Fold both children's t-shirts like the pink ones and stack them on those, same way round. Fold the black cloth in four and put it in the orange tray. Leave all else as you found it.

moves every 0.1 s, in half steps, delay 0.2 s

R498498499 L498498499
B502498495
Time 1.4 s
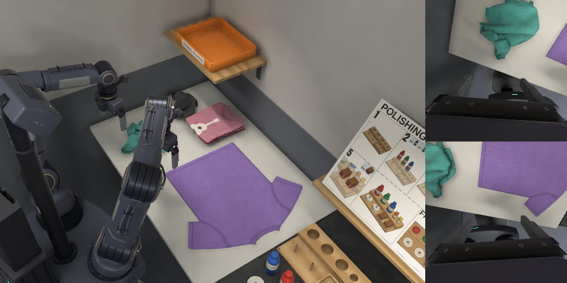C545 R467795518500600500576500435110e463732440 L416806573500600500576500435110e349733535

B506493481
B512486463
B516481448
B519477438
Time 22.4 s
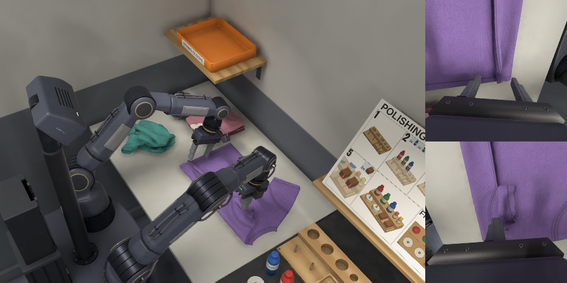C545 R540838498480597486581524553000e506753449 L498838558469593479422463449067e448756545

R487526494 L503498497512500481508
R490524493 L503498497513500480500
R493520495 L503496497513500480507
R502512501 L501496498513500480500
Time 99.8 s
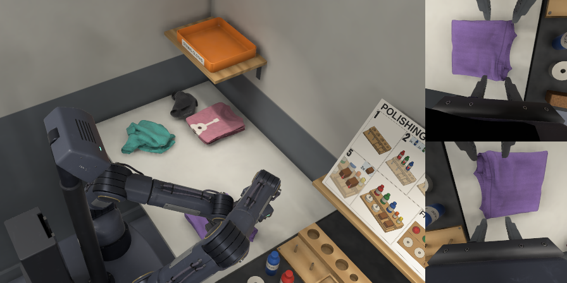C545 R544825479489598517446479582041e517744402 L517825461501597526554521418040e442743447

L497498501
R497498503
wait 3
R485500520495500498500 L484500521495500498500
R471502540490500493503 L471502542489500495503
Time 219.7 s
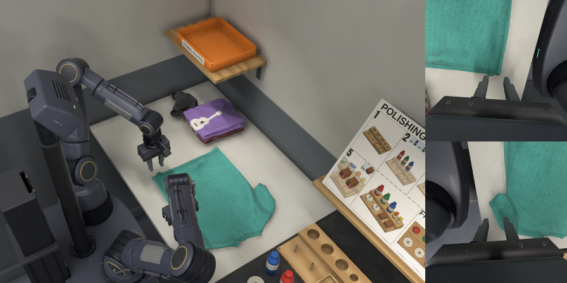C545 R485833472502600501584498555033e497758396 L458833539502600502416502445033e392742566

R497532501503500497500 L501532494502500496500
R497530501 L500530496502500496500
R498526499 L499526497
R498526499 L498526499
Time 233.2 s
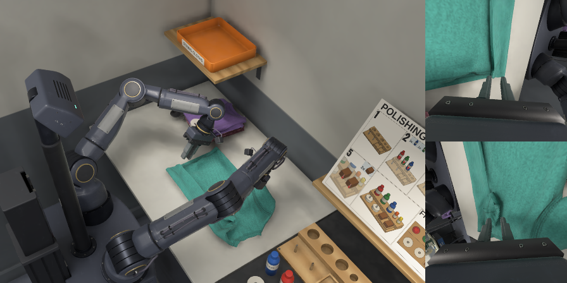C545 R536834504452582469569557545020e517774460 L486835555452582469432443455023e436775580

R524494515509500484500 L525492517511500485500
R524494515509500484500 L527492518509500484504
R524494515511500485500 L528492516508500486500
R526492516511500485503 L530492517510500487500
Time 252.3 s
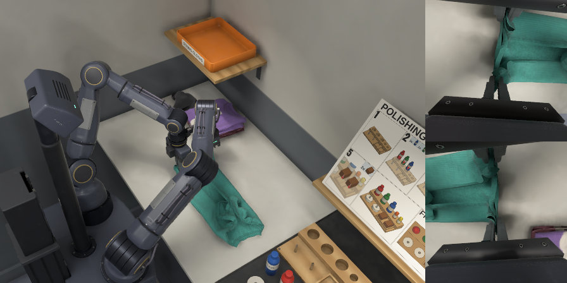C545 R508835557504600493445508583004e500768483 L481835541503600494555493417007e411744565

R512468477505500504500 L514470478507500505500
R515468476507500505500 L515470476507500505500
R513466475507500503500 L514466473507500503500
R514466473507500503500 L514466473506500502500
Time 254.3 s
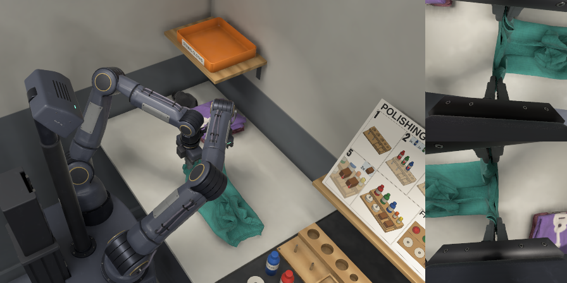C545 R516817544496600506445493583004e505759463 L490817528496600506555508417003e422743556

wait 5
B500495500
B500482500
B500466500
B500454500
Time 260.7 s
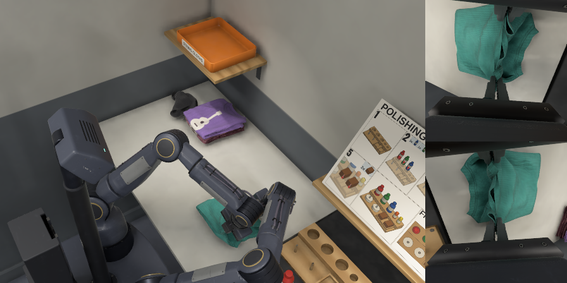C545 R551836490478591534450459576004e540766397 L524836474477591534551541424003e477758497

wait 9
R498500499 L498500499
R501504494 L500504496
R505508489 L502508490
R505508489 L503508488
R503506493500500500510 L503506493500500500510
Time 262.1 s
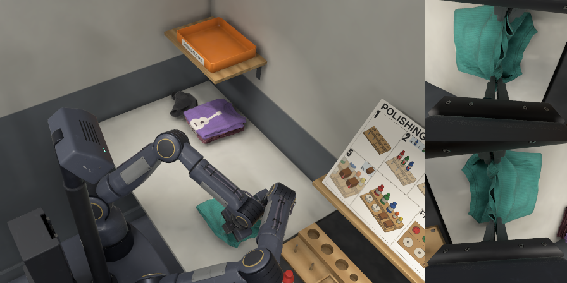C545 R551837488478591534450459576004e540766396 L525837473477591534551540424003e478758497

R500502496500500500505 L500504496500500500505
R499500497500500500511 L499500497500500500511
hold
R498498499500500500508 L498498499500500500508
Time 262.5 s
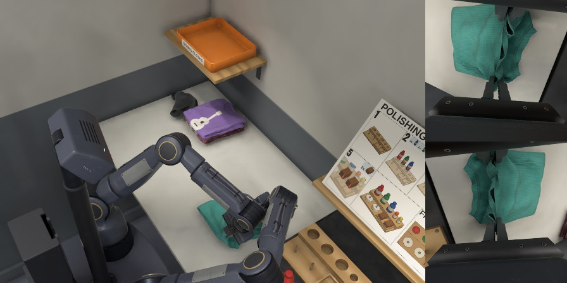C545 R552838487478591534450459576014e540766395 L526838471477591534551540424013e479759496

R498498499
hold
R498498499
L500498500
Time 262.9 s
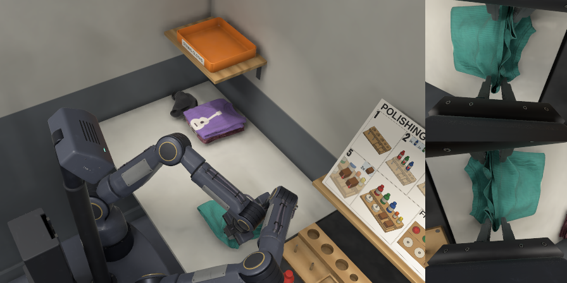C545 R552838487478591534450459576022e540767395 L526838471477591534550541424021e479760495

R502494496498500499500 L502494496497500497500
R504490491496500498500 L502490490495500496500
R507482488495500496500 L504482486493500495500e497498507
R509478484495500496500 L506478481492500494500
R510474482495500496500 L506474481492500494500
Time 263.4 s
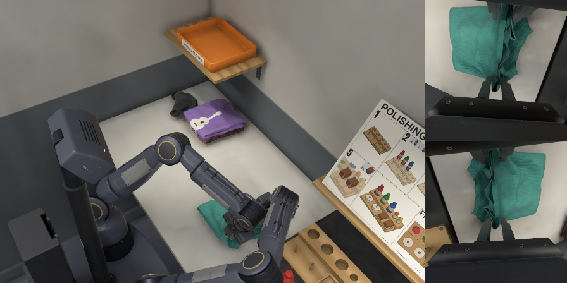C545 R554836485479592532449462577022e539765394 L527836469479593531551537423021e478759496

R510472482495500498500 L506472481492500494500
R507472488495500498500 L504474486492500494500
R505474493493500495503 L501474492492500494503
R499474502492500494500 L498474499492500494500
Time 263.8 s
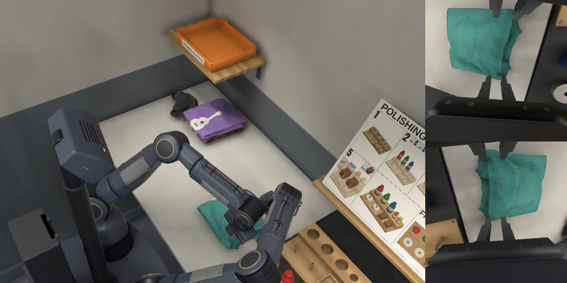C545 R556832482481594529449465578022e538763393 L528832466483595526553531421021e477758496

R494476508490500493506 L492476508492500494506
R488476517490500493500 L488476519490500493500
R482476525488500493509 L482476525490500493509
R478476530488500493500 L481478529490500493500
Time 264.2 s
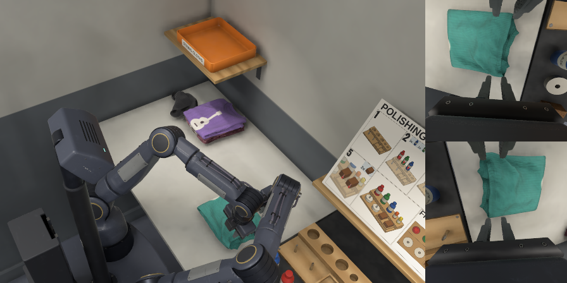C545 R556827482485596523447472580026e536760396 L528827466487597520554524419026e474755499

R477480533489500491503 L479480532490500493503
R477484533491500492500 L478484534490500493500
R477490533490500493500 L478488534490500493500
R477494532490500493500 L479494532492500494500e465492541
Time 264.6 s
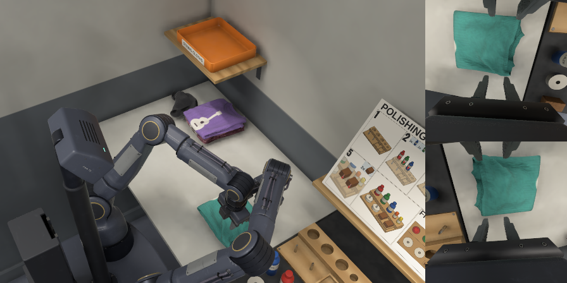C545 R552822489490598515446482582034e534758404 L524822472492599512555515418033e466750507

R477498532490500493503 L480498531492500494504
R477500532490500493500 L479502532492500494500
R477502533492500494500 L477502533492500494500
R476504535492500494500 L477502533492500494500
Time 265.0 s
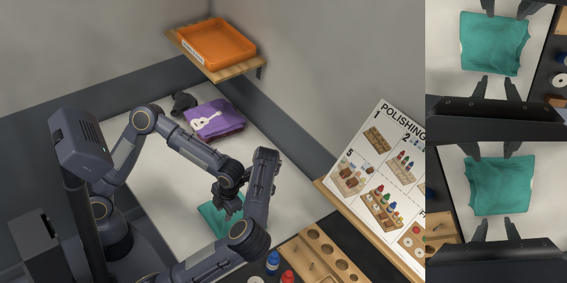C545 R547821496495600508445491583037e532758414 L520822479497600506555507417037e458747515

R476504535490500493504 L476504535492500494503
R473506536491500492500 L475508537492500494500
R472510538490500493500 L475510537491500496500
R472512540492500494500 L474510539491500496500
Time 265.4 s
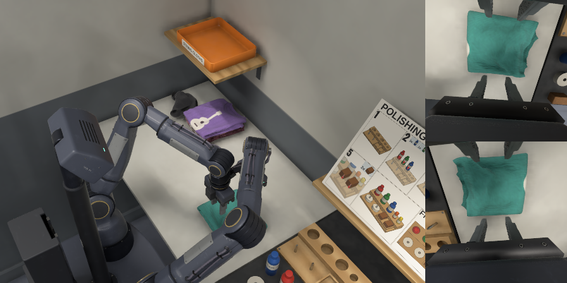C545 R542823504500600500445500584041e529759427 L515823488501600499555498417040e446745523

R472514538492500494503 L473512541492500494504
R472514540492500494500 L473516541493500495500
R471520542490500493500 L473520543493500495500
R470524544491500492500 L473524543492500494500
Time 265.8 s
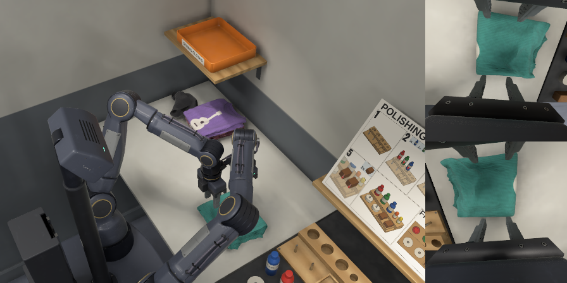C545 R537825512504600494445507583044e527762436 L510825495505600493555491417044e439744526

R472524540492500492500 L472524540492500494500e462504523
R481514524495500496500 L482514525
R492504508498500499503 L492504508
hold
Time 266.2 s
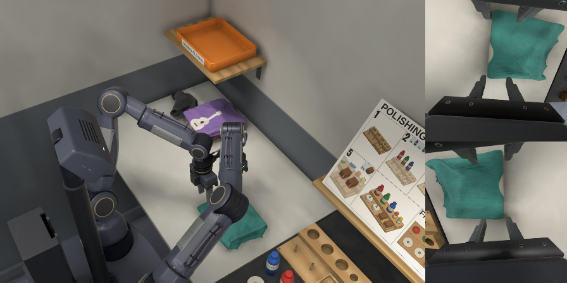C545 R531830521509599487446516583044e521767449 L505830504509599487554485418044e430743530

hold
hold
hold
R502514495 L503514497
R506530492e515514496 L505528493
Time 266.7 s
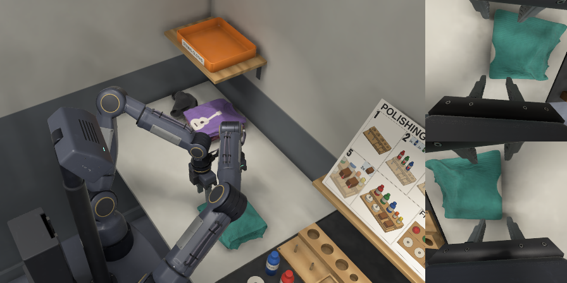C545 R531831521509599487446516583047e520768451 L504831505509599487554485417044e429744531

R508536491e518516495 L506534492
R506532492 L506532492
R503528493 L502530495
R502528495 L500528496
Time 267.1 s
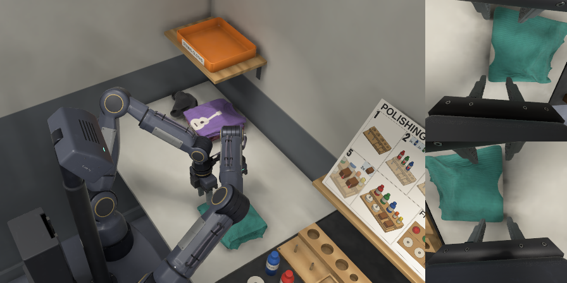C545 R532836520509599487446516583047e522770450 L506835504509599487554485417044e432745532

R502526496 L499528497
R499526497 L499526497
R499524497 L499524497
R499522497 L499522497
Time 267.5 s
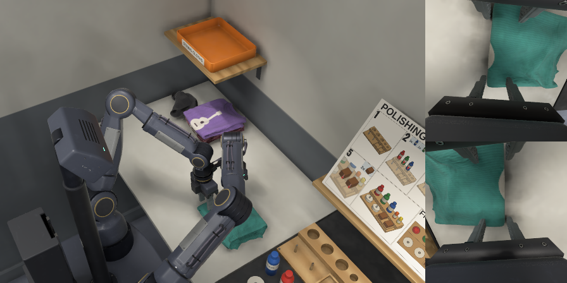C545 R533842520509599487446516583047e524771450 L506842503508599487554485417044e436747533

R500520500 L500520500
R498518499 L500518500
R499510497
L499502497
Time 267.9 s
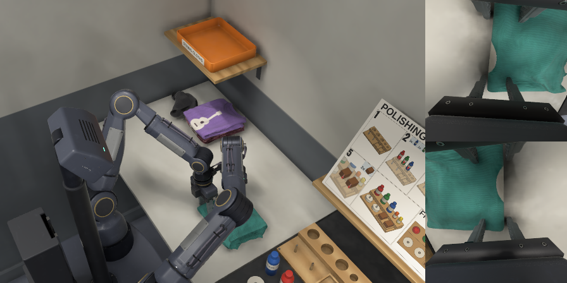C545 R533847520509599487446516583047e525773451 L506847503509599487554485417044e438749534

hold
hold
R501500498500500500492 L500500496500500500495
R502500496500500500486 L502500495500500500488
R502500495 L502500495
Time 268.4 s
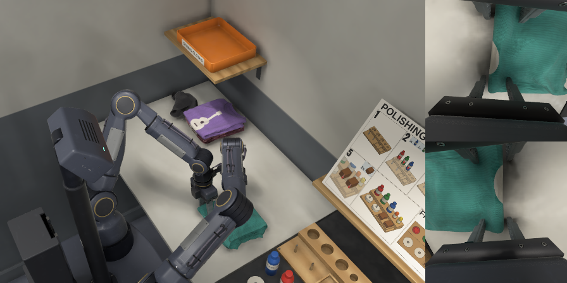C545 R533849520509599487446516583047e525773451 L506848503509599487554485417044e439749534

R503500493500500500479 L502500495500500500486
R501500492 L502502495
R501500492502500501490 L502502495500500500493
R502500495502500501493 L503502493
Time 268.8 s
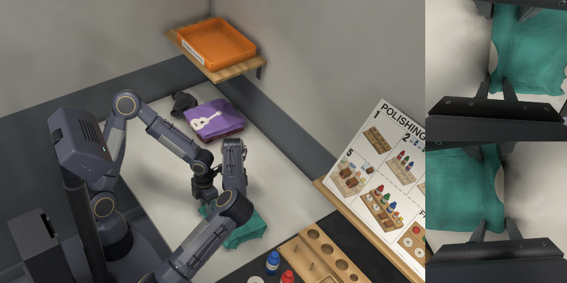C545 R533849519509599486446516583036e525773450 L507848503509599487554484418027e439749534

R503500493500500500490 L501502492500500500493
R503502493500500500493 L502502495
R503502493500500500492 L502504495502500501494
R503502493 L503504493
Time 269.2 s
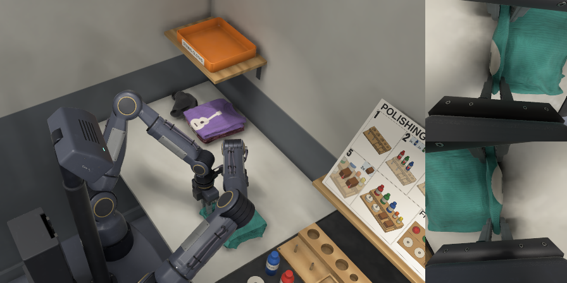C545 R534849518509599487446516583014e526773449 L508848501509599487554484417014e441749534

R504504491500500500495 L503504493500498500495
R504504491500500500495 L501504494500498500495
R503504493 L501504494500500500500
hold
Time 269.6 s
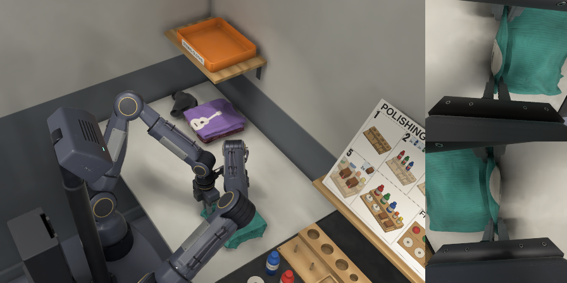C545 R534848517508599487446515583007e526772448 L508848500509599487554484418007e441749534

L501504498
hold
hold
hold
R502492496 L501492494502500501500
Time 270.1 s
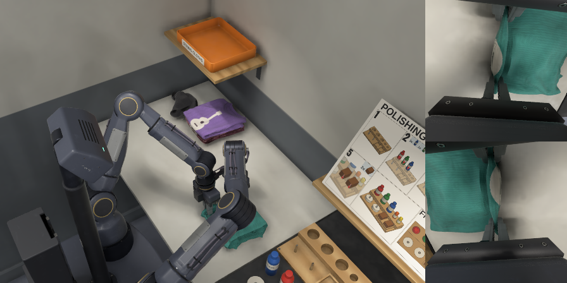C545 R535848516508599487446515583007e527772448 L508848500509599487554484418007e442750533

R502480495502500501500 L504480491
R502470495 L505472489504500502500
R503466493504500502500 L504468491
R501464492504500502500 L503464493504500502500
R503464493504500502500 L503464493e497496497
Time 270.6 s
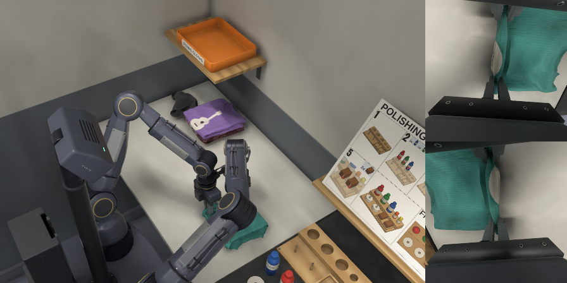C545 R535845516508599488446515583007e527771446 L509845499508599488555486417007e442748532

R503462493 L502462490503500503500
R504462491504500502500 L503462493503500503500
R505458489 L504458491504502502500
R505458489503500503500 L504456491504502502500
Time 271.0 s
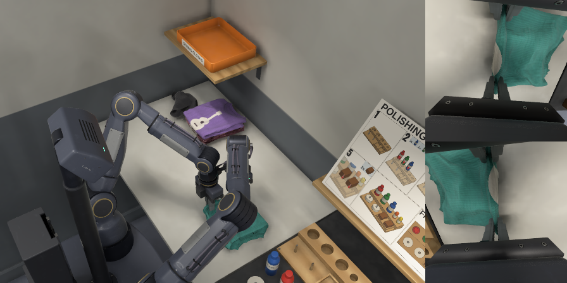C545 R536838514507599490445512583007e527767443 L510838497507599490555488417007e440747530

R504456491503502503500 L502458490504502502500
R505456489504502502500 L504458491504500502500
R503454488504502502500 L505454489505500504500
R503454488503502503500e503492484 L505452489505502504500
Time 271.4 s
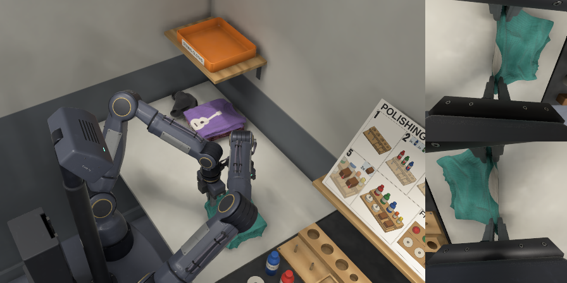C545 R537829513505600492446509583007e526764439 L511829496505600492554491416007e439745528

R505452489504502502500e502492486 L504452491
R507450488504502502500 L504450491504502502500
R506448487504502502500 L502450490505502502500
R506446487505502504500 L503448488505504502500
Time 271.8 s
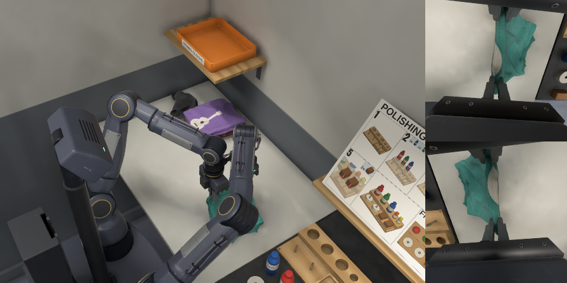C545 R539819511503600495447506585007e526761436 L512819494503600495554494416007e440743525

R504446486505502504500 L503446488505504502500
R506446485505502502500 L505446489
R506444485504504502500 L505444489505502504500
R506442485505504502500 L505442489505504504500e520502489
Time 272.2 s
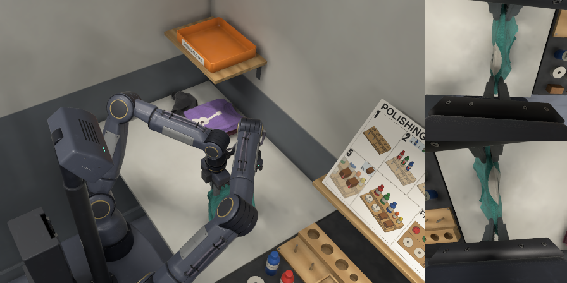C545 R540808508501600498448502585007e525757432 L513808492501600499552498415007e440741522

R506438485505504502500 L505440489505504502500e520504489
R506442485505504502500 L505444489505504502500
R501464492 L501464492
hold
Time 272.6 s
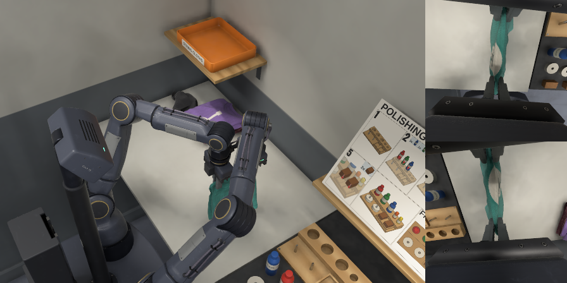C545 R542796505499600502450498587007e523754430 L515796490499600502550502413007e443741519

hold
R498500499
hold
hold
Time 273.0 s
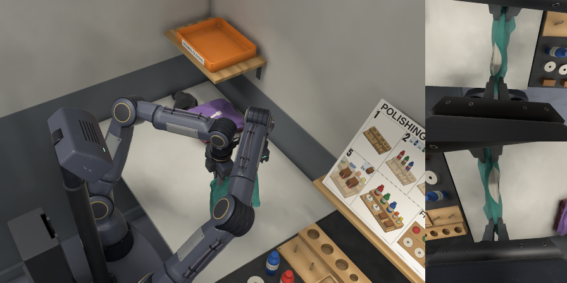C545 R542791504499600503451496587007e523754430 L515791489498600503549504413007e445741518

hold
hold
hold
hold
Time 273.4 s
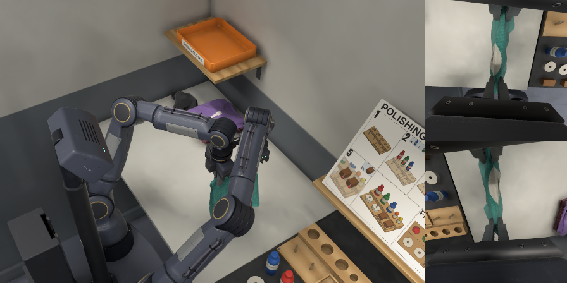C545 R542791504499600503451497587007e523754430 L515791489498600503549504413007e445741518

hold
hold
hold
hold
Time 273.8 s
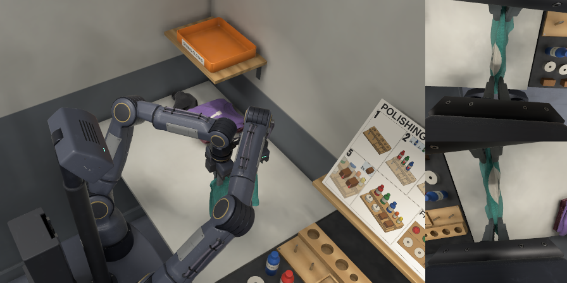C545 R542791504499600503451497587007e523754430 L515791489498600503549504413007e445741518

hold
hold
R498494499504508502500 L495494507505508502500
R500490500508514506500 L494492515509516504500
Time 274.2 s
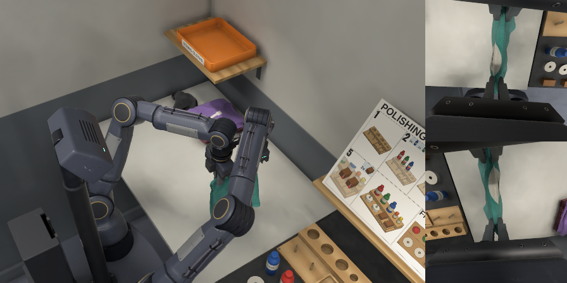C545 R542791504499600503451497587007e523754430 L515791489498600503549504413007e445741518

R503488499510518507500 L492490518511518505500
R502490501511518505500 L492490518511518505500
R500490500514518504500 L492488518513518506500
R500490500514518504500 L494490519513518506500
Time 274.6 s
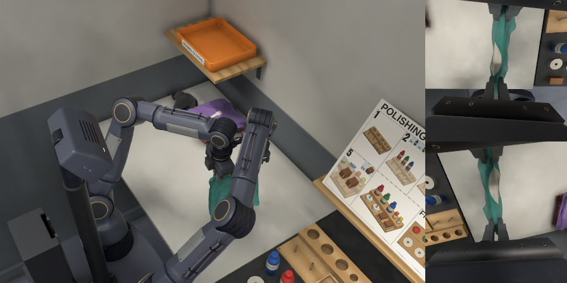C545 R543790504496600509460490591007e523753427 L514790492496599509540510409007e445741517

R500488500514518504500 L494490519513518506500
R499490502512518503500 L493490521512518503500
R497490503512518503500 L493490521512518503500
R498490504514520504500 L493490521514518504500
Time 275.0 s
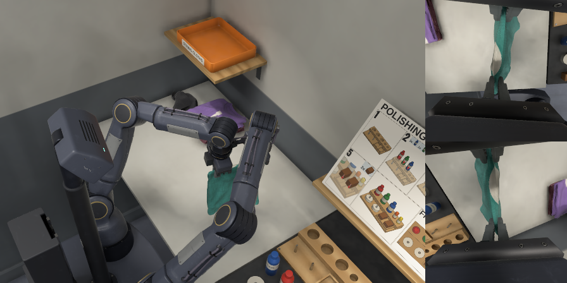C545 R543788505495598519473481594007e523751421 L513788496494598519527519406007e445741517

R499490502514518504500 L495492522514518502500
R499490502514518502500 L495492522514518502500
R498492504514518502500 L495490522514518502500
R497490503514518502500 L495490522514518502500
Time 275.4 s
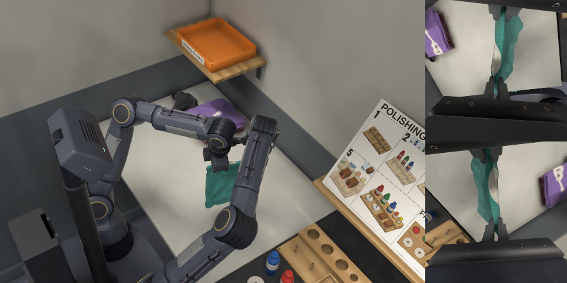C545 R543786505495596527485473595007e523749417 L512787501495596527516528405007e444740516

R497492503513518499500 L497492523515518500500
R496490505513518499500 L497492523513518499500
R498492505515518500500 L496492524513518499500
R498492505515518500500 L498492525515518500500
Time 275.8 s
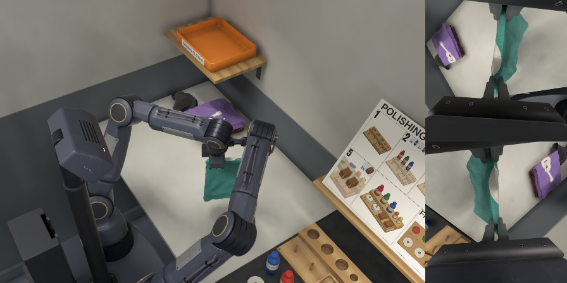C545 R543785506499593537498463593007e522747411 L512785505499593537503537407007e442740516

R496492505516518498500 L499494523516518498500
R496492505514516497500 L497492523514518497500
R496492505514516497500 L496492524514518497500
R495494507516518498500 L499494528516518498500
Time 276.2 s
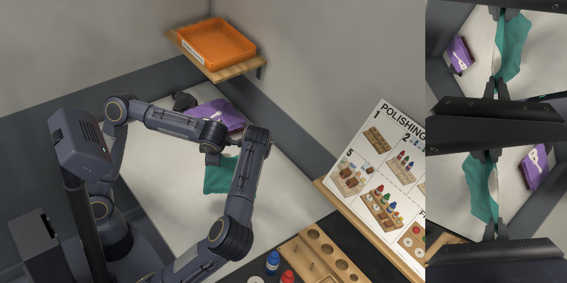C545 R543784508505588547509453588007e519744406 L512784511505588547491547412007e438738517

R495494507516518498500 L500494526516518498500
R495492507515518496500 L499494523515518496500
R494492508515518496500 L500492526515518496500
R492492509516518494500 L500492526515518496500
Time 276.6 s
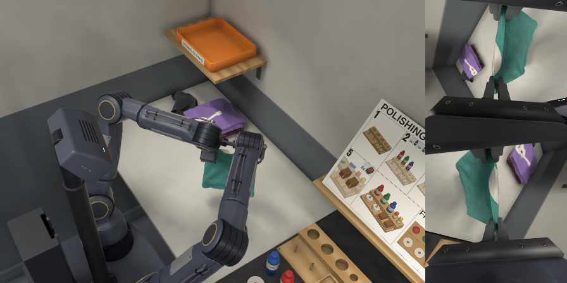C545 R542782509513583555519444580007e516742401 L512782516513583555481556420007e433737517

R494494508516518494500 L501494527516518494500
R493494510516516494500 L500494526516518494500
R493494510516516494500 L501492529516518494500
R493492510516518494500 L501492529516518494500
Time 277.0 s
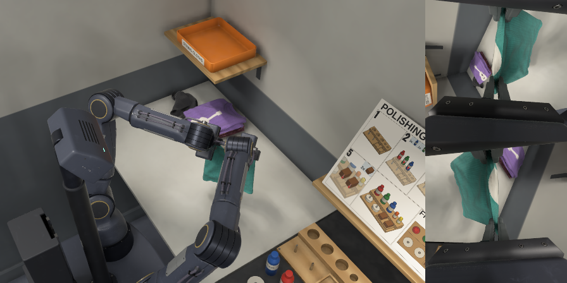C545 R541781511524575561527434571007e511739398 L512781522523576561473565429007e427736518

R493494510516518494500 L501494527517518492500
R493494512515518491500 L503494528517518492500
R494494513515518491500 L503494528515518491500
R494494513516518489500 L502494529515518491500
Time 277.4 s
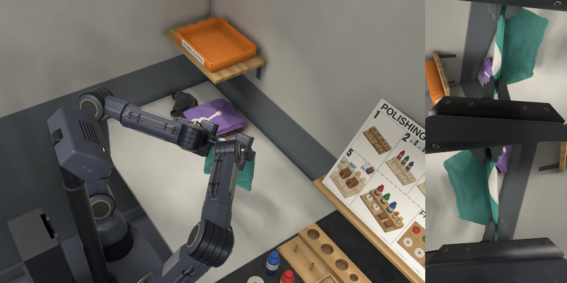C545 R540780514535567566532426559007e507737398 L513780528535567566468574441007e419735517

R493494512516518489500 L502494529516518489500
R492494514516518489500 L502494529514516489500
R493494516516518489500 L504494530514518489500
R493496516514518489500 L504494530515518487500
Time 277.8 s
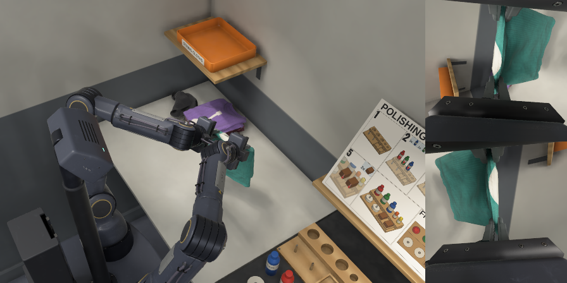C545 R539780517548557567533418547007e502735400 L514779535548557567466582454007e411734515

R494494515514518489500 L503494528515518487500
R492494514515518487500 L505496528515518487500
R491494516515518487500 L504496530515516487500
R492494518515518487500 L504494530515516487500
